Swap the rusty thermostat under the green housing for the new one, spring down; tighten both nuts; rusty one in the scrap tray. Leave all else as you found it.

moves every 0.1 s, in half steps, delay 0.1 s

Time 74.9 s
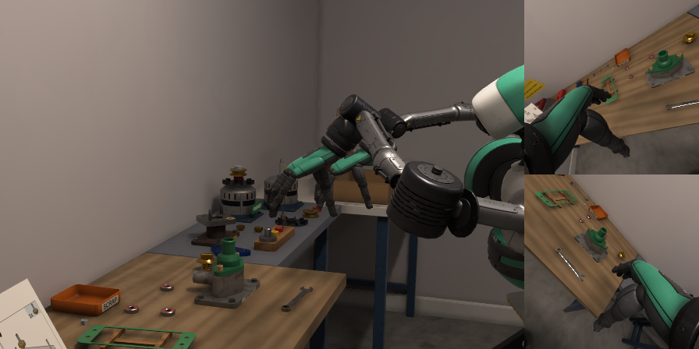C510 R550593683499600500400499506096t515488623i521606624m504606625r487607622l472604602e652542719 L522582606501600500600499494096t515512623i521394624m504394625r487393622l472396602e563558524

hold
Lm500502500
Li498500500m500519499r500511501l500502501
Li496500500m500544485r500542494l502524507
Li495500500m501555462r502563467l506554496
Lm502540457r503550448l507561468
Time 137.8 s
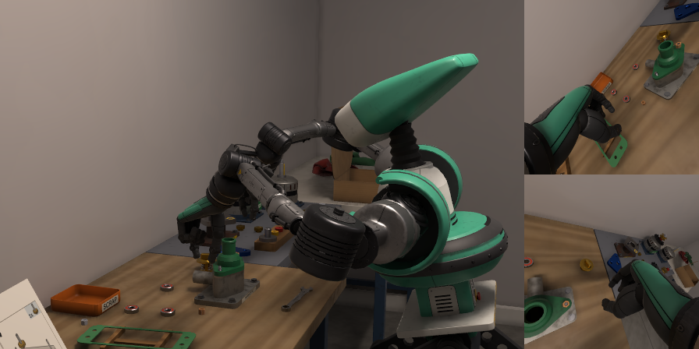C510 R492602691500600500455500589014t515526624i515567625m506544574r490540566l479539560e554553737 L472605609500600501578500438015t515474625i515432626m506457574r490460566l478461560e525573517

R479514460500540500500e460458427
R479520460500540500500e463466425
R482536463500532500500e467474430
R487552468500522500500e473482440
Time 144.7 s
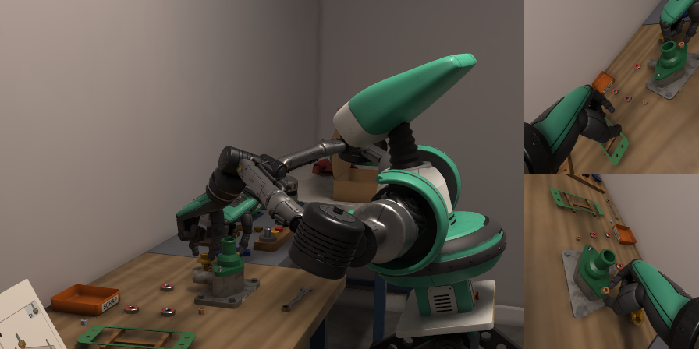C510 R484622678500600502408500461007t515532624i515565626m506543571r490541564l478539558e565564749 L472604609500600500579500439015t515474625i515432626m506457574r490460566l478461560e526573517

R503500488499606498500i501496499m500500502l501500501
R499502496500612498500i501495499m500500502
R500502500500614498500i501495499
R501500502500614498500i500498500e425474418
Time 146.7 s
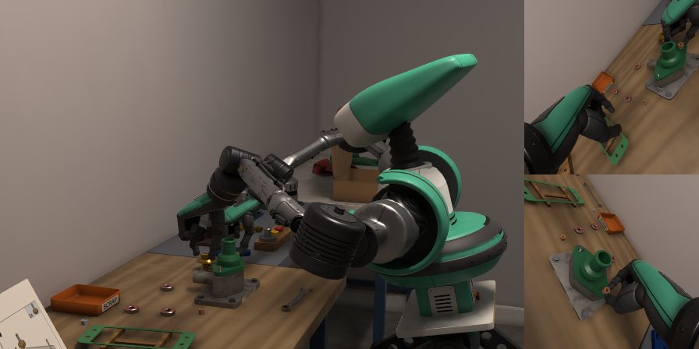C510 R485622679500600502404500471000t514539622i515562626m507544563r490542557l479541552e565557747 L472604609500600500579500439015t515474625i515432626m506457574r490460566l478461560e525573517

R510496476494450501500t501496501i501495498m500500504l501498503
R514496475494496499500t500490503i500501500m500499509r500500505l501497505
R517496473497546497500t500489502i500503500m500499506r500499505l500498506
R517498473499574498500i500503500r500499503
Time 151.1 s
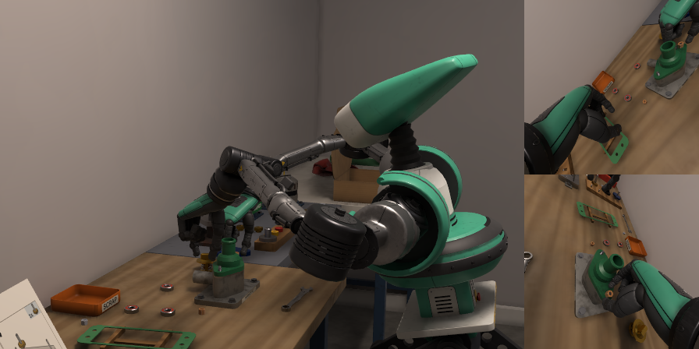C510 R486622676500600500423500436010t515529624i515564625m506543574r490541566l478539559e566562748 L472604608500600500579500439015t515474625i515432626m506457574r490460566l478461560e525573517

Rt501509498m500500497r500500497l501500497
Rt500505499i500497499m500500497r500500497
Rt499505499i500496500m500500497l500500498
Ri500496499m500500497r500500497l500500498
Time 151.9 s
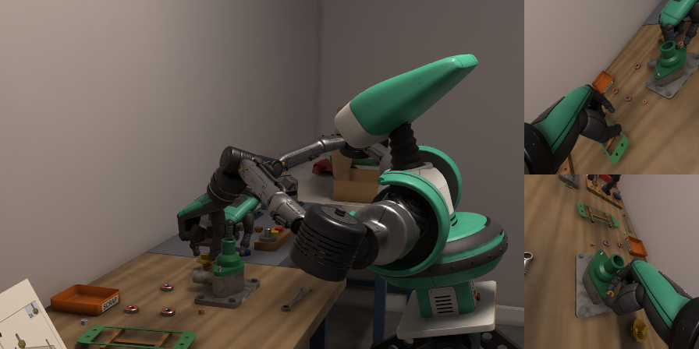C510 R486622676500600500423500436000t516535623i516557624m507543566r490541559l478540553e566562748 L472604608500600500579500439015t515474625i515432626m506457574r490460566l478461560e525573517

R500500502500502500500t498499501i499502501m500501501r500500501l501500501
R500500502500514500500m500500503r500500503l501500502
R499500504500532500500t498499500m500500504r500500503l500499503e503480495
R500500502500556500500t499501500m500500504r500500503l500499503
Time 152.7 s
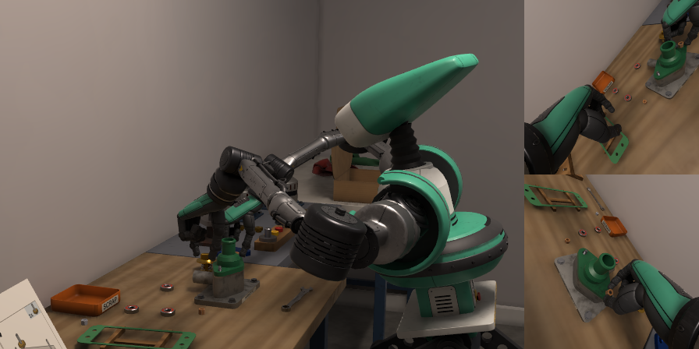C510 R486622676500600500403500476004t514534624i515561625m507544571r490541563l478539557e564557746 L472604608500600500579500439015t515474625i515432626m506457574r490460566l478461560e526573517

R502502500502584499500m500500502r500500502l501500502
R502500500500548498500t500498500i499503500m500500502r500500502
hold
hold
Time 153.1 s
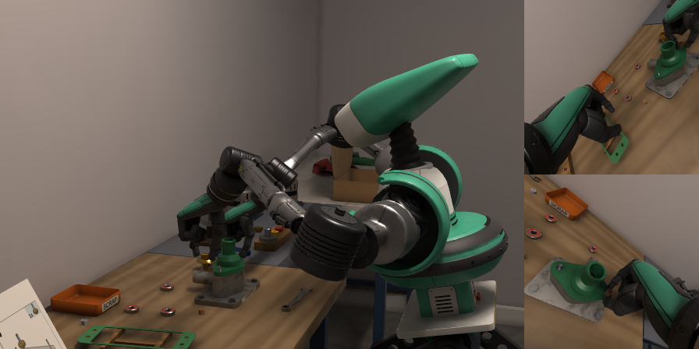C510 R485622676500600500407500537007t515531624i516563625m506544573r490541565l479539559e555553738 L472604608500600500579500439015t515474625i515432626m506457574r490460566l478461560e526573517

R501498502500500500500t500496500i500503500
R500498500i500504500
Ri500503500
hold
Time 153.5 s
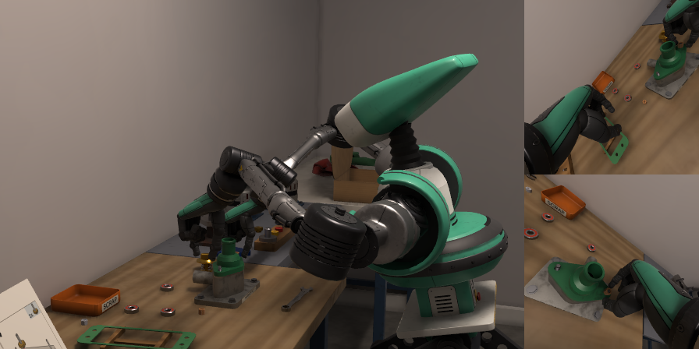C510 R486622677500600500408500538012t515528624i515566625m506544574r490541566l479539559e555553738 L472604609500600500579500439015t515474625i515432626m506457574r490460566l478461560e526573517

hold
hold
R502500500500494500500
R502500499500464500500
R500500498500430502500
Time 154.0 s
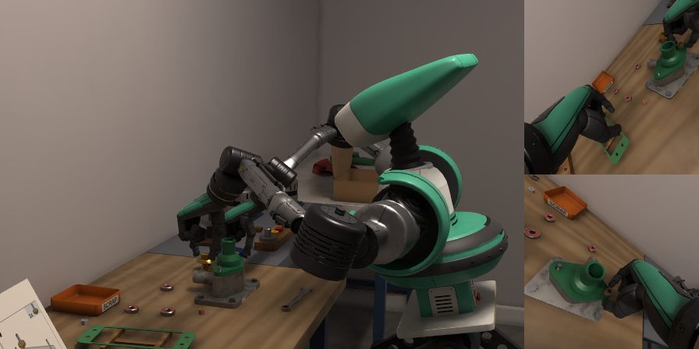C510 R486622676500600500406500534014t515527624i515567625m506544574r490541566l479539559e555553738 L472604608500600500579500439015t515474625i515432626m506457574r490460566l478461560e526573517

R500498500498414501500
R502496500498412501500e546528538
R500496498497412503500i500499500
R501496494497416503500i501497500
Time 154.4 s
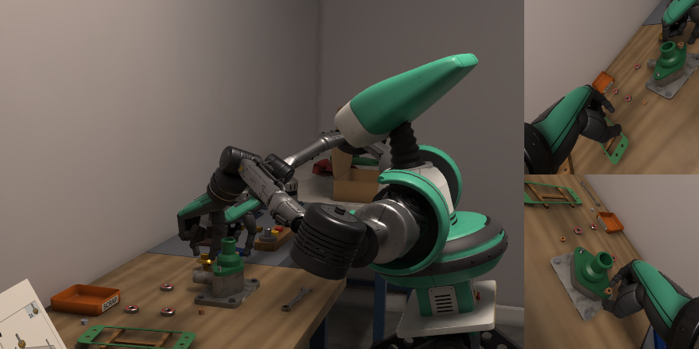C510 R486622677501600500403501474015t515527624i514570626m506544574r490541566l479539559e564558746 L472604609500600500579500439015t515474625i515432626m506457574r490460566l478461560e526573517

R500498498499440504500
R499500498500464502500
R500500492500476500500e488558507
R502500499500484500500e492598515
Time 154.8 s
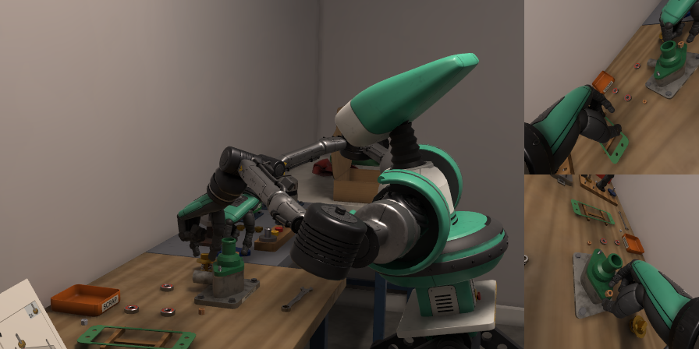C510 R486622676500600500421500439014t515526624i515567625m506544574r490541566l479539559e566563749 L472604608500600500579500439015t515474625i515432626m506457574r490460566l478461560e526572517

R502502507i500501500e498578510
Rt500502500i500498500e503530505
Rt500501500
Rt501506499i501493499m500500499r500500499l500500499
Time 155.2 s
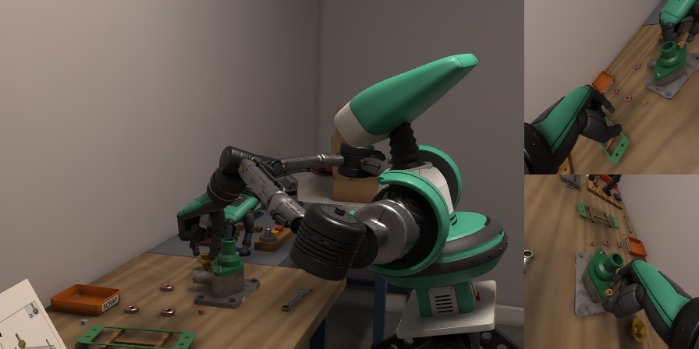C510 R486622676500600500424500435013t515527624i515566625m506544574r490541566l479539559e565577751 L472604608500600500579500439015t515474625i515432626m506457574r490460566l478461560e526573517

Rt500503500i500498500m500500501r500499500l500500501
Rt500504499i500496499m500499500l500500499
Rt499499501i499501501m500500501l500500501
Rt500501500i500498500l501500500
Rt500506499i501493498m500500498r500501498l500500499
Rt500500501i500501500m500501500r500501500l501500500
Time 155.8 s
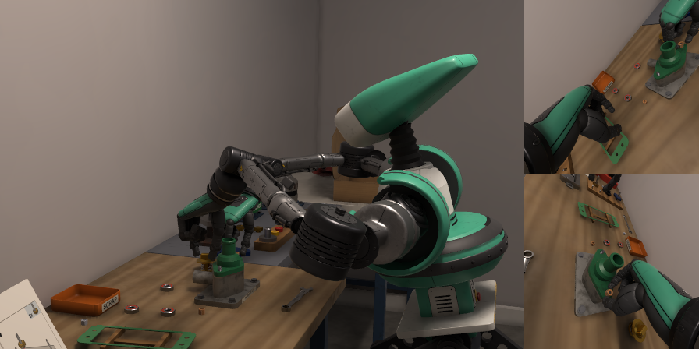C510 R486622676500600500424500435006t515531624i515562625m506543574r490540566l479539560e565577751 L472604608500600500579500439015t515474625i515432626m506457574r490460566l478461560e526573517

Rt500498500m500500501l500500501
Rt500497501i500503501m500500501r500500501l500500501
hold
hold
R500500500500512500500
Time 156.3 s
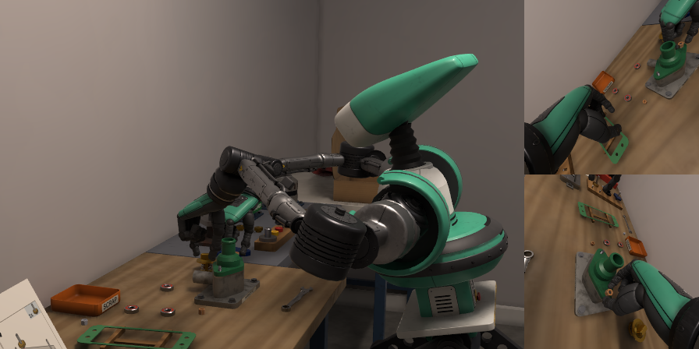C510 R486622676500600500424500435008t515531625i516563626m506544574r490540566l479539560e565577751 L472604608500600500579500439015t515474625i515432626m506457574r490460566l478461560e526573517

R500500500500530498500
R502500500500558498500
R502502500502582499500
R500502500502594499500
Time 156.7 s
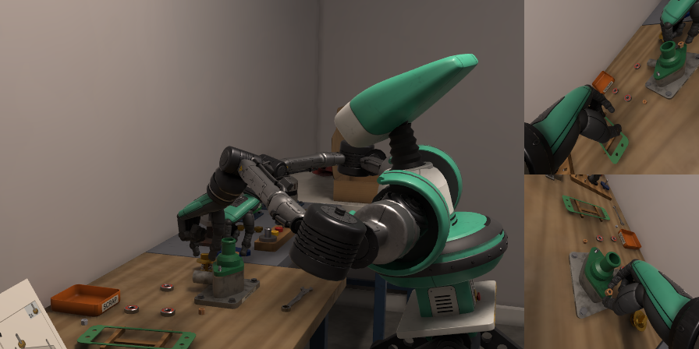C510 R486622676500600500415500447008t515530625i516563626m506544574r490540566l479539560e565576751 L472604608500600500579500439015t515474625i515432626m506457574r490460566l478461560e526573517

R500502502500600498500i499499499
R500502502500602498500
R500502502502602499500
R500502502502602499500
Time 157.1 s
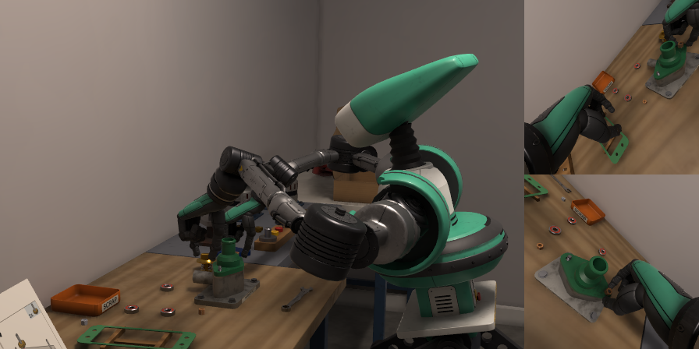C510 R486622677500600499403500523008t515530625i515562625m506544574r490540566l479539560e556572745 L472604608500600500579500439015t515474625i515432626m506457574r490460566l478461560e526573517

R500500500502598499500t500504499i500499500e430478432
R500500498503576497500t500503500i500497501e449466440
R500498498502544499500t501502500e473466460
R498500500500486498500t503503500i500499500
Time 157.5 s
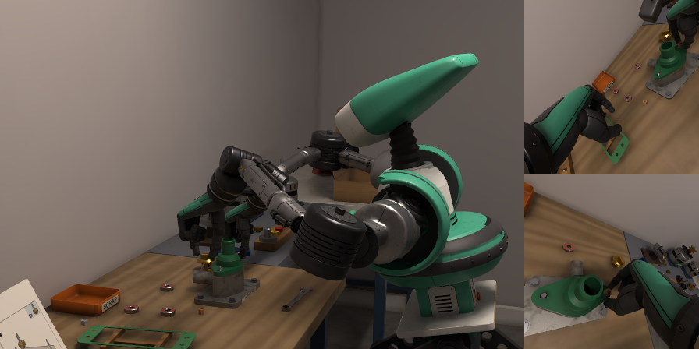C510 R486622677499600500437500578007t512531625i515561625m506544574r490540566l479539560e543568733 L472604608500600500579500439015t515474625i515432626m506457574r490460566l478461560e526573517

R498500500498428500500t504510498i501493498m500500499r500500499l500500499
R500500500498398500500t504515496i502489496m500500497r500500497l500500497
R502498499498390501500t503517495i502486495l501500497
R503498497498390501500i502487496m500500497r500500497
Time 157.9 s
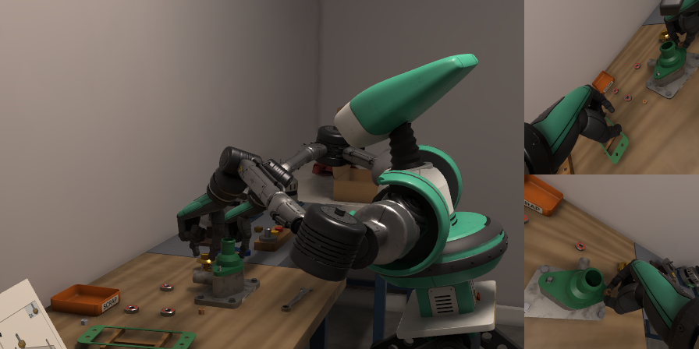C510 R485622677500600500413500550002t513535624i516560626m506544573r490540565l479539559e550566739 L472604609500600500579500439015t515474625i515432626m506457574r490460566l478461560e526573517

R501498494498390501500t502510497i502489496m500500497r500500497l501501497
R502498490496394501500t502509497i502488496m500500497
R503498486496400501500t501494501i500498499m500500502r500501503l500500503
R504496483496418501500t501487502i500502499m500500502l500499505
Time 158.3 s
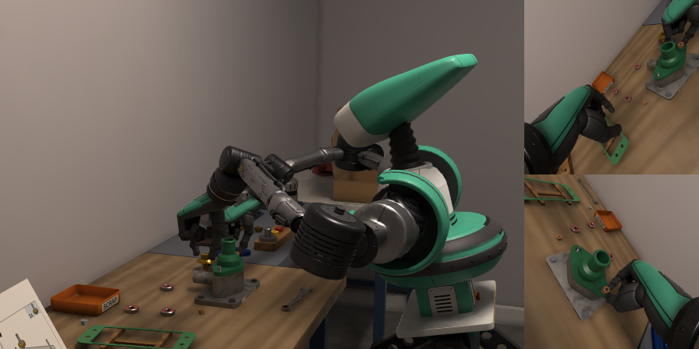C510 R485622679500600502403501475000t514541623i515561626m506544569r490540561l479540555e564572750 L472604609500600500579500439015t515474625i515432626m506457574r490460566l478461560e525573517

R509496480496444501500t501485502i500502499m500500502e500508500
R511496478496492499500t500494501i500501499m500500502r499500502e500496500
R513498479497546497500e493484494
R513500479497582495500t500502500i501498500m500500502r500499501e479484487
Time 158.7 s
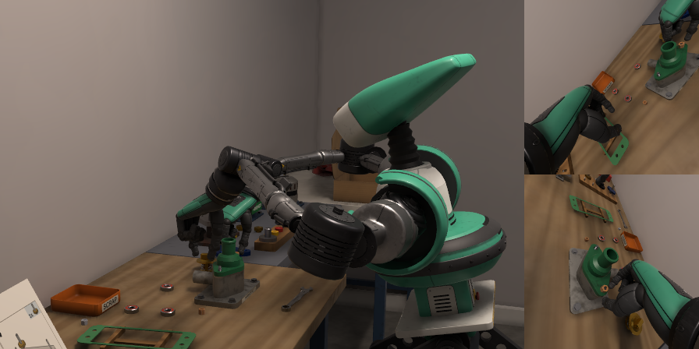C510 R484622679499600501418500442011t515528624i515565625m507544572r490541565l479539560e566574751 L472604609500600500579500439015t515474625i515432626m506457574r490460566l478461560e525573517

R503500497500600498500i500499500e464484479
R499502504500608498500
R497502505500614498500
R500502502502616499500
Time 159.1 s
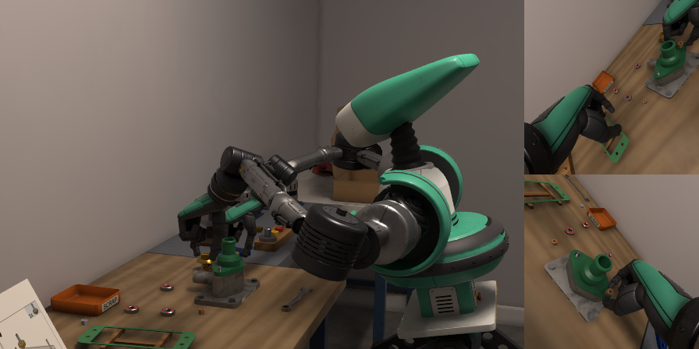C510 R486622676500600500400500505009t515530624i515563625m507544574r490540566l479539560e559570747 L473604608500600500579500439015t515474625i515432626m506457574r490460566l478461560e526573517

R500502500503616497500
R500500500503616497500e422472415
R500500500503616497500e436442406
R500498500503610497500i500498500e453426406
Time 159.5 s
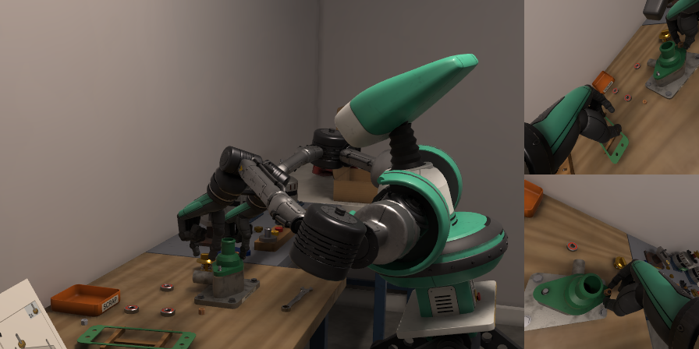C510 R486622677500600499437501578009t512529624i515563625m507544574r490540566l479539560e543566733 L472604608500600500579500439015t515474625i515432626m506457574r490460566l478461560e526573517

R498496500502582499500i500496500e473444425
Re492454455
R494498499500472500500t509503500i500500499e518454492
R494498499498418500500t510508499i501496498m500500499r500500499l500500499
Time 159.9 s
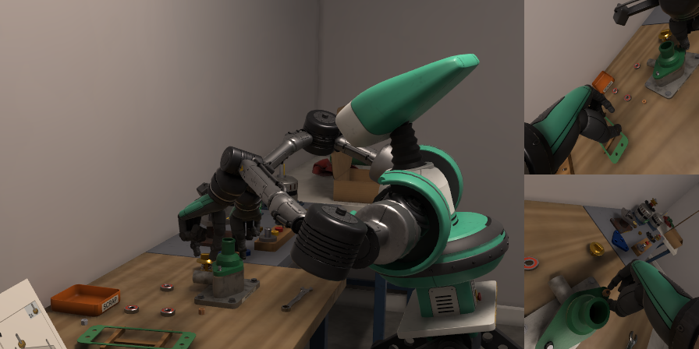C510 R486622677500600500487500599007t505530624i516560625m507544574r490540566l479539560e538554719 L473604608500600500579500439015t515474625i515432626m506457574r490460566l478461560e525573517

R498498500498392500500t510514498i501492498m500500497r500500497l500500497
R500498500498386501500t508516496i502489497l501500497
R499498498498384501500m500500497r500500497
R499498496498386501500t504510497i502489496m500500497r500500497l501501497
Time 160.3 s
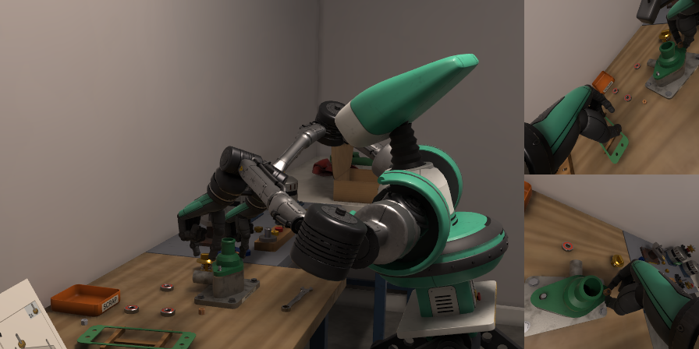C510 R486622677500600500434500575004t511533624i516560625m507544572r490540564l479539558e548550730 L473604608500600500579500439015t515474625i515432626m506457574r490460566l478461560e526573517

R501498494497388503500m500500497r500500497
R502498492497390503500m500500497r500500497l500500498e565532555
R502496490498400501500m500500497r500500497l500500498e550530541
R503496486496408501500m500500497l500500498e529530525
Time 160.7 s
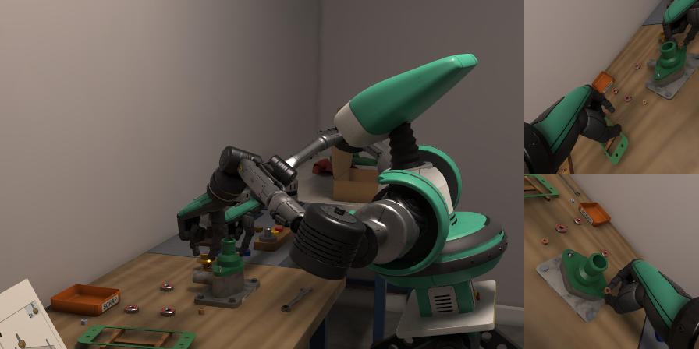C510 R485622678500600501400500494000t514538623i515561625m507544568r490540560l479540555e563557745 L472604609500600500579500439015t515474625i515432626m506457574r490460566l478461560e525573517

R504496483496420501500i502487496
R508496477496442501500t501499500i502492498m500500502r500500502l500500501e500532510
R512496476496466499500t500491502i500500499m499501504r500500504l500499504e493568513
R515496479497512495500t500487503i500505500m499500504r500500507e492554508
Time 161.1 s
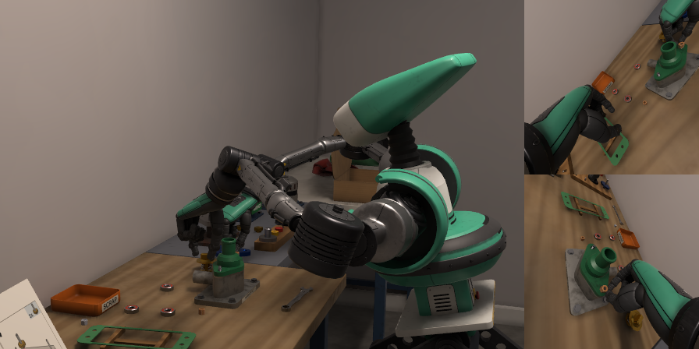C510 R484622679498600501418499443000t515543621i516558625m507544566r491540559l479540553e567563749 L472604609500600500579500439015t515474625i515432626m506457574r490460566l478461560e525573517

R510500492499560496500t505491503i499505501m500500503r499501504
R505502497499588496500t504495501i499504501m500500502r499501503l500500502
R500502500499600496500t501499500i499501500m500500502r500500502e461468472
R500504502500606498500m500500502l500500502
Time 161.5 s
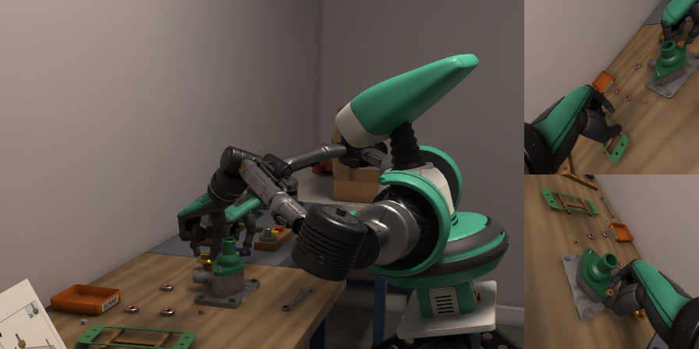C510 R486622676500600500404500470009t515530625i515564626m506544571r490540565l479539557e565568749 L473604608500600500579500439015t515474625i515432626m506457574r490460566l478461560e526573517

R500502502502612499500t499501500i500499500m500500502e427466443
R500502502503616497500
R500502502503616497500m500500501
R500500502503616497500m500499501e423484418
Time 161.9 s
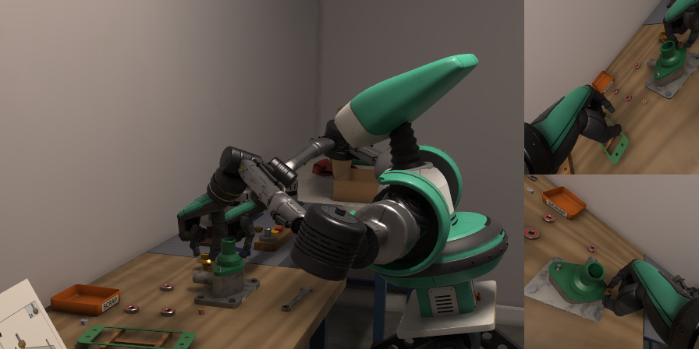C510 R486622677500600499412500547009t515530624i515563625m506544573r490540566l478539559e552562739 L473604608500600500579500439015t515474625i515432626m506457574r490460566l478461560e526573517

R500500500503616497500e436464406 Le500500500
R500500498505608497500i500496500e452446402
R499498498504578499500t506505499i501496499e473450424
R497496497502532500500t508510499i501492498m500500499r500500498l501501499e495464462
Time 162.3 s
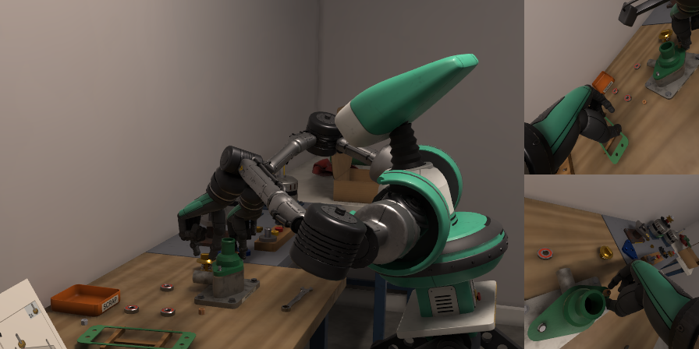C510 R486622677500600500473500596008t507530624i515562626m506543574r490540566l478539559e539555722 L473604609500600500579500439015t515474625i515432626m506457574r490460566l478461560e525573517

R494496499498466500500t510514497i502489496m500500497r500500497l501501497
R494496501498414500500t510514497i501490497
R496498499498392501500m500500497r500500497l500500498
R499498496498386501500i502490497m500500497r500500497l500500498
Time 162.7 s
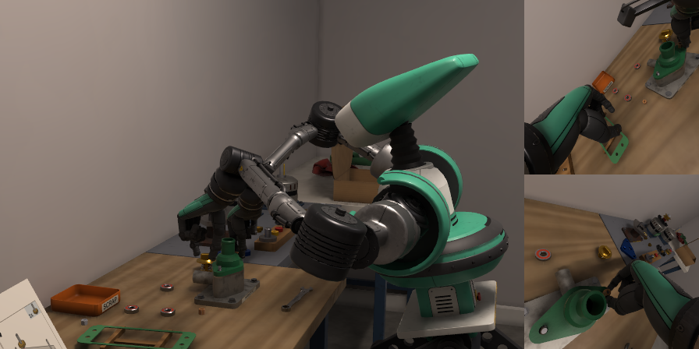C510 R486622677500600500458500591000t510536623i516557624m507544571r490540564l479540557e542550722 L473604608500600500579500439015t515474625i515432626m506457574r490460566l478461560e526573517

R499498494498384501500m500500497l500500498
R499498494498384501500i502490496m500500497r500500497l501501498
R502498492498386501500
R502498492498390501500t504508498i502488496m500500497r500500497l500501498e561536554
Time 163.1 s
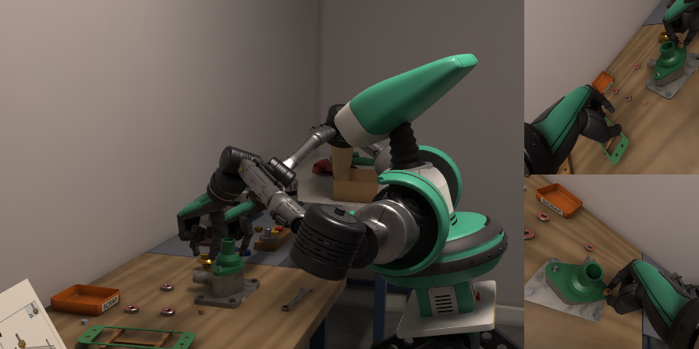C510 R485622677500600500405500531000t510538623i516558625m507544568r491540561l479540554e556553739 L472604609500600500579500439015t515474625i515432626m506457574r490460566l478461560e525573517

R504498493497400503500e547528536
R504498493497410503500t504507498m500500497r499501498l500500498e529532525
R504498493498424501500t503504499i501493497m500500499r500501500l500500499e511532515
R504496491498446500500t501500500i500499500m500500501r500500501l500500501e499534512
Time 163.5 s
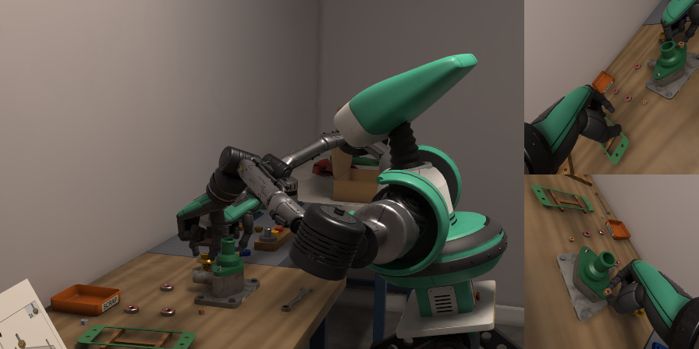C510 R485622677499600501408500460000t510539623i516559625m507544565r490540558l479541552e566560748 L472604609500600500579500439015t515474625i515432626m506457574r490460566l478461560e526573517

R506498493498466500500t501499500i500501500m500500502e495566513
R505498497498482500500t502499500i500501500e499566514
Rt502499500i500502500
hold
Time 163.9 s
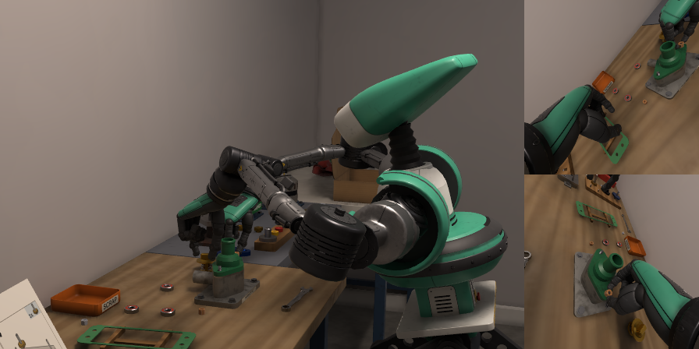C510 R485622676499600500424499436002t509535623i516561626m507544566r490540559l478541553e566571751 L472604608500600500579500439015t515474625i515432626m506457574r490460566l478461560e526573517

Ri500500499
R500500500500502498500t501500499
R500500500500512498500
R500500500500528498500
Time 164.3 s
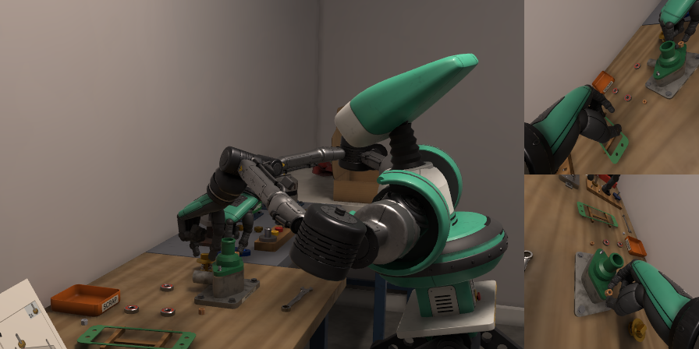C510 R485622676500600500423500436004t510535623i516562625m507544566r490540559l478541553e566572751 L472604608500600500579500439015t515474625i515432626m506457574r490460566l478461560e526573517

R502502499500554498500t501501500
R502502499500578498500t505497502i499500500m499500508r500500507l500498507e484490490
R502500500502594499500t505501501i500496499m499500507r500500506l500498505
R500500502502606499500t504506499i501492498m500500502r499501501l500500501
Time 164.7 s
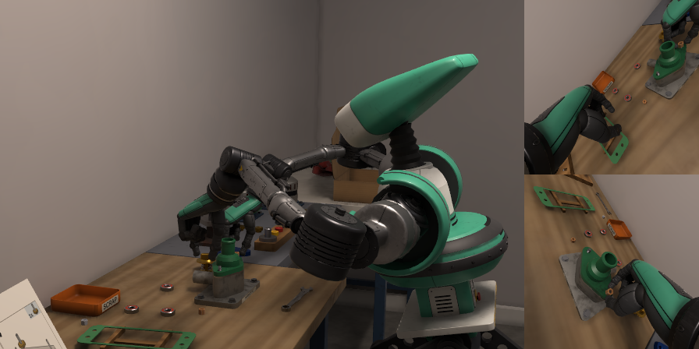C510 R486622676501600500403501476005t513533623i515562625m506543570r491540563l478539557e565570750 L473604608500600500579500439015t515474625i515432626m506457574r490460566l478461560e526573517

R500500502502612499500t501497501i499501501m500500502r500500502l500500502
R500502500502614499500i499502501m500500502r500500502
R502500500502596499500t501501500i500499500l501500502
R502502500502566499500t501509498i501492498m500500498r500501498l501501498
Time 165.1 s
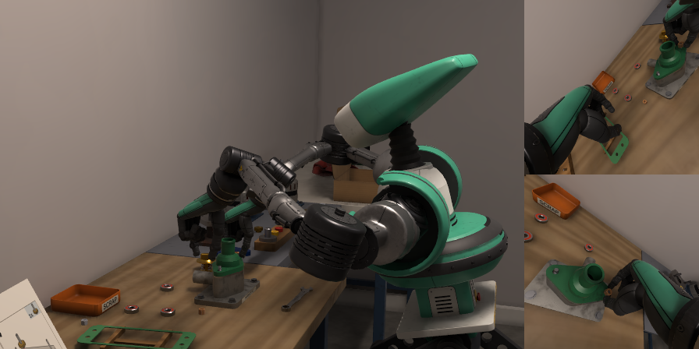C510 R485622676500600499415500552007t515532624i515563626m506543573r490540565l478539559e552566741 L472604608500600500579500439015t515474625i515432626m506457574r490460566l478461560e525573517

R500500500502516499500t501514496i502487496m500500497r500500497
R500500500500458500500t501510497i501491497m500500497r500500497l501500497e529498525
R502498500500420500500t501508498i501493498m500500497r500500497l500500498
R502498499500406502500t501504499i500497499m500500497r500500497l500500498
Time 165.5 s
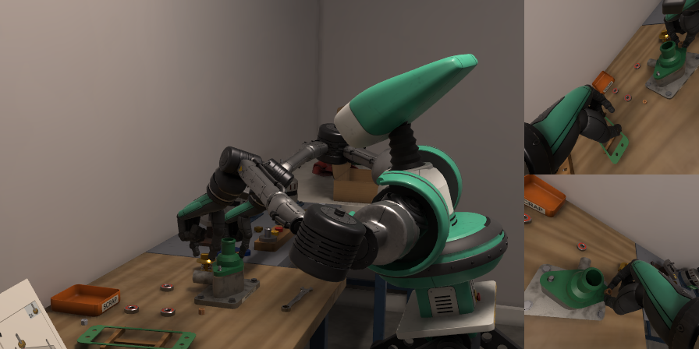C510 R486622677500600500413500550002t515535624i516560625m506544571r490540562l479540556e549565738 L472604608500600500579500439015t515474625i515432626m506457574r490460566l478461560e525573517

R501498496498406501500m500500497r500500497l500500498
R501498496498406501500i501495498m500500497r500501498l500501498
R501498494498406501500i501493498
R502498492498406501500t500505498i501490497m500501498r499501499l500501499e532520520
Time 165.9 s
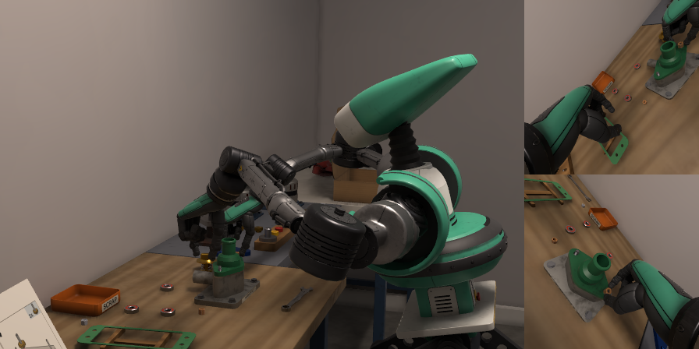C510 R485622677500600501401500484004t516536624i515565626m506544567r491541559l479540554e562569748 L472604609500600500579500439015t515474625i515432626m506457574r490460566l478461560e525573517

R502498490496418501500t500504499e513514507
R506496485496440499500t500499500i501493498m500500502r500500502l500500502e501528504
R511496482498484500500t500493502i501497500m500500505l501497504e497536503
R515498479499540498500t499492502i500499500m500499507r500499506l501498504e492518498
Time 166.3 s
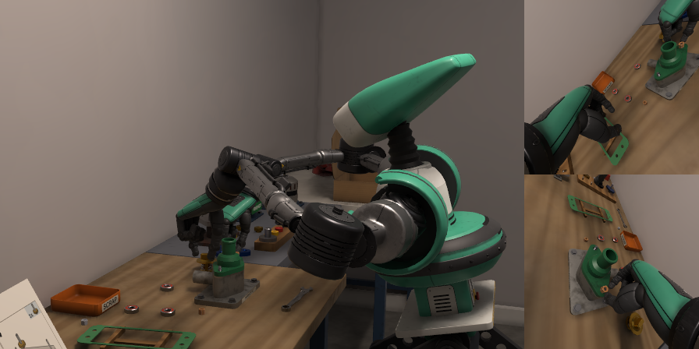C510 R484622679500600501420500440001t515538623i515564626m506544567r490541560l478541554e566573751 L472604609500600500579500439015t515474625i515432626m506457574r490460566l478461560e525573517

R515498481499580496500l500499503e485498494
R512500482499598498500t500497500m500499503r500499504l500500502
R505502487499606498500i501496499m500500502r500500502l500500502
R501502494500610498500
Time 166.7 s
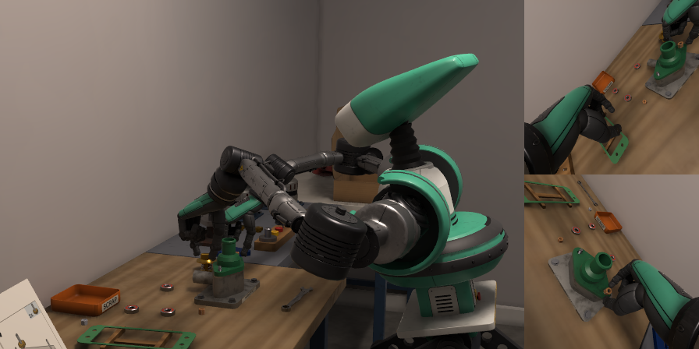C510 R486622677500600500400500494009t515531624i515567626m507543573r490540565l479539559e562575749 L473604608500600500579500439015t515474625i515432626m506457574r490460566l478461560e526573517

R500502500500614498500i501494498
R500500502502618499500
R500500502502618499500i500497499e421466417
R500498500503618497500i499500500e437432411
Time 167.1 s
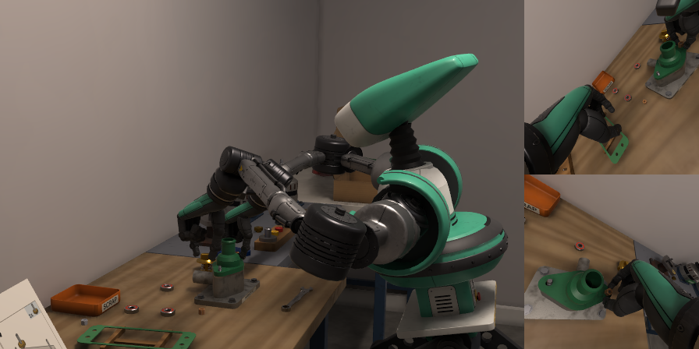C510 R486622676500600499427501569008t514530624i516562625m507543574r490540566l479539560e547572738 L472604608500600500579500439015t515474625i515432626m506457574r490460566l478461560e526573517

R500498500505612497500t503506499i500497500m500500499r500500499l500500499e452420408
R498498500504586499500t506511497i501493498m500500497r500500497l501500497e468442427
R496496499504546501500t508514497i501490497e488456456 Le500502500
R496496501500480502500m500500497r500500497l501501497e518448492
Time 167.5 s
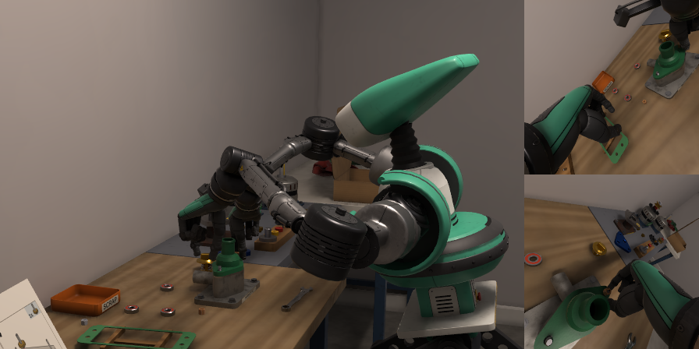C510 R486622676501600500486501599005t505531623i516559624m507543572r490540564l479539558e537559721 L473604608500600500579500439015t515474625i515432626m506457574r490460566l478461560e525573517

R496496501499422504500m500500497r500500497l501501497
R498496500500394502500t505507498i502491497m500500497r500500497
R499498498500386502500m500500497r500500497l500500498
R497498497497384503500t503507498i502490497m500500497r500500497l500500498
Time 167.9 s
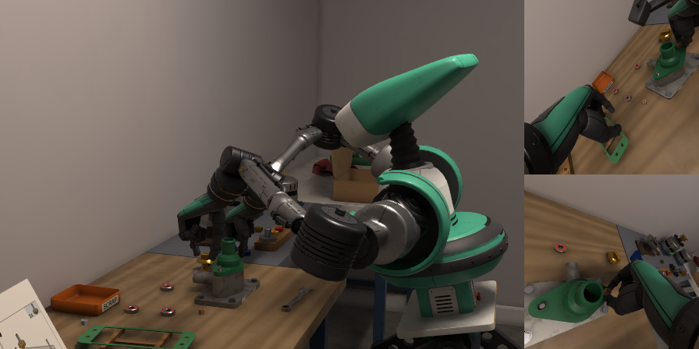C510 R486622677501600500436501577000t512537622i516559625m507544568r490540561l479540554e544552726 L473604609500600500579500439015t515474625i515432626m506457574r490460566l478461560e525573517

R499496496497384503500m500500497l500500498
R499496494497384503500
R500496492497386503500t504508498m500500497r500501498l500501499
R502496490497396503500m500501498
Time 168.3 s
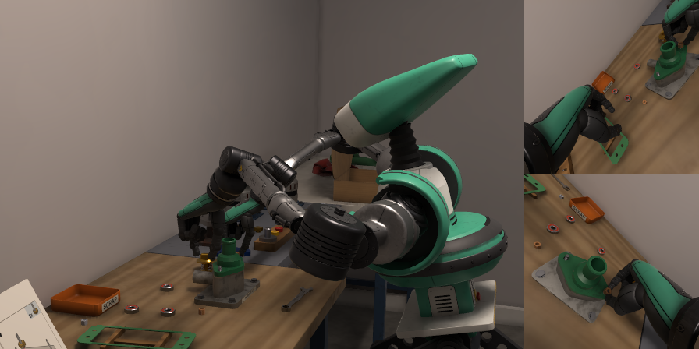C510 R485622678501600500400501504000t512537622i515562625m507544565r490540558l479540552e559558743 L472604609500600500579500439015t515474625i515432626m506457574r490460566l478461560e525573517

R503496488498404501500l500501499e531526524 Le500500498
R504494484496420501500t502505499e511520513
R507494479496446501500t501499501i501493498m500499503r499500503l500500502e501524506
R512494474498464500500t500491502i500499499m499499508r499502506l500499504e491564510
